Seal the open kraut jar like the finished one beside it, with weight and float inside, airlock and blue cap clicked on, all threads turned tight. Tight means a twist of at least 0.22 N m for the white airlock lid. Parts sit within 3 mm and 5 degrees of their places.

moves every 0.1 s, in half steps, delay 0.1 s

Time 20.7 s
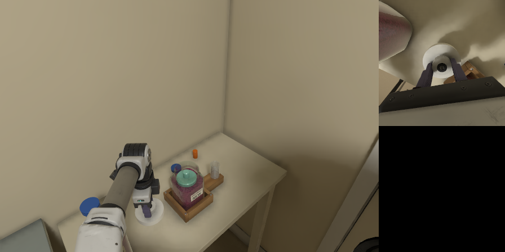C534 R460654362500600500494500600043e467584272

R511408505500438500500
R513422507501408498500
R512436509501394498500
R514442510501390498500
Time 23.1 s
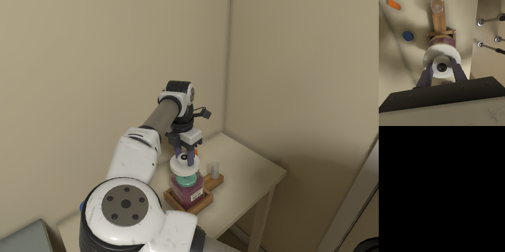C534 R490625380500600500573500432043e474565291

R500502500
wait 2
R500510500
R500522500
R500528500
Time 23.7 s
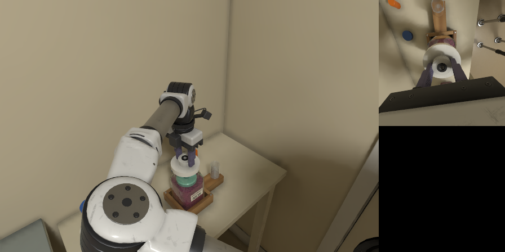C534 R490626380500600499573500432043e474566291

R500524500
R501518498502500501500
R501522498
R500524500
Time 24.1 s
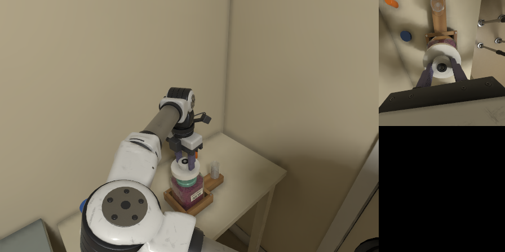C534 R490630380501600500573500432043e473567291

R498512499500500500500
hold
hold
R496510499500514500500
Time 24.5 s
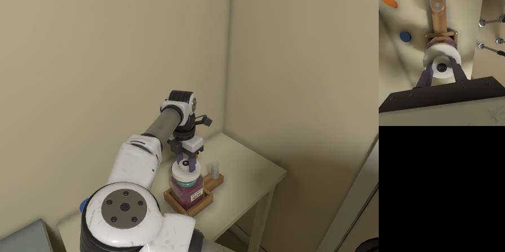C534 R490631380500600501573500432043e473567291

R496506499500538500500
R496504499500564500500
R496504499499584502500
R496504499499594502500
